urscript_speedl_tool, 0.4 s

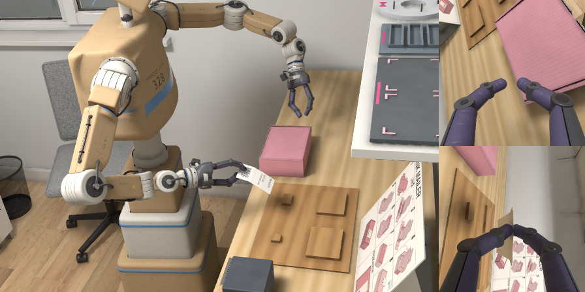R -37 982 1433, 93 16 32, 18 -98 -5, 0, tips 0 -6 145, 0 6 146. L 189 999 1785, 3 75 -66, -73 46 50, 13, tips 0 15 146, 0 -15 147. Base. Camera 1140, -6 53 85, 99 11 0

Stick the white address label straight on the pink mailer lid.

speedl(in_tool([0.186, -0.001, 0.175, 0.03, 0.00, 0.03]), a=5) # right
rq_move(255) # right
set_thumb([0.000, 0.000, 0.000]) # right
set_index([0.000, 0.000, 0.000]) # right
speedl(in_tool([-0.001, 0.000, 0.000, 0.00, 0.00, 0.00]), a=5) # left
rq_move(228) # left
set_thumb([0.000, 0.000, 0.000]) # left
set_index([0.000, 0.000, 0.000]) # left
set_base([0.000, 0.000, 0.000])
